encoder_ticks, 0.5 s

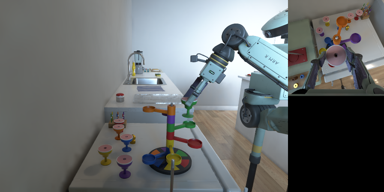R joints -92 101 38 124 62 96 -28, 557 104 1121, 49 -14 -86, -29 -96 -1, 55. Torso joints 603. Base. Camera 732 730 1292, -1 -97 -25, -100 1 0
997,3202,2479,3455,2754,3140,1734,55,603,0,0,2048

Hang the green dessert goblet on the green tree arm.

1036,3156,2483,3570,2718,3093,1739,50,603,0,0,2048
